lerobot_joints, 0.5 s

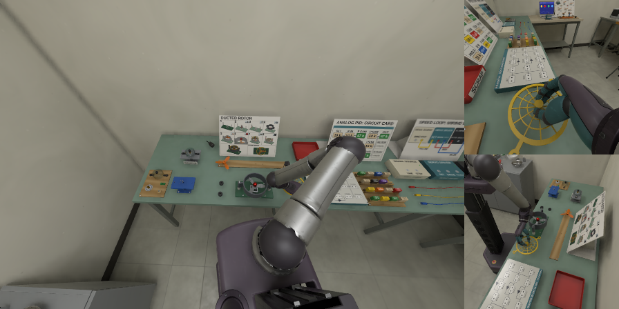R joints 54 77 29 111 54 -76 36, 383 -307 88, 44 -38 -81, -65 -76 0, 15, tips 15 31 124, 24 61 125, 6 61 125, -10 43 56, -22 42 50. Torso joints 882. Base. Head -10 52. Camera 16 139 941, 61 -11 -79, -17 -99 0
{"j1.pos": 53.7, "j2.pos": 77.3, "j3.pos": 28.9, "j4.pos": 111.0, "j5.pos": 54.5, "j6.pos": -75.6, "j7.pos": 35.6, "grip.pos": 16, "thumb_x.pos": 15.4, "thumb_y.pos": 30.6, "thumb_z.pos": 124.0, "index_x.pos": 23.5, "index_y.pos": 60.6, "index_z.pos": 125.0, "middle_x.pos": 6.3, "middle_y.pos": 60.5, "middle_z.pos": 125.2, "ring_x.pos": -9.8, "ring_y.pos": 43.5, "ring_z.pos": 55.5, "little_x.pos": -21.8, "little_y.pos": 41.5, "little_z.pos": 50.5, "t1.pos": 881.9, "forward.pos": 0.0, "left.pos": 0.0, "turn_left.pos": 0.0, "pan.pos": -9.9, "tilt.pos": 52.0}

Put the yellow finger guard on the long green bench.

{"j1.pos": 51.4, "j2.pos": 87.0, "j3.pos": 25.4, "j4.pos": 102.9, "j5.pos": 50.6, "j6.pos": -74.7, "j7.pos": 38.5, "grip.pos": 0, "thumb_x.pos": 16.5, "thumb_y.pos": 47.4, "thumb_z.pos": 119.0, "index_x.pos": 22.3, "index_y.pos": 51.7, "index_z.pos": 122.2, "middle_x.pos": 6.1, "middle_y.pos": 52.5, "middle_z.pos": 121.2, "ring_x.pos": -9.9, "ring_y.pos": 43.7, "ring_z.pos": 55.3, "little_x.pos": -21.1, "little_y.pos": 40.7, "little_z.pos": 51.3, "t1.pos": 882.0, "forward.pos": 0.2, "left.pos": 0.0, "turn_left.pos": 0.0, "pan.pos": -9.8, "tilt.pos": 51.8}
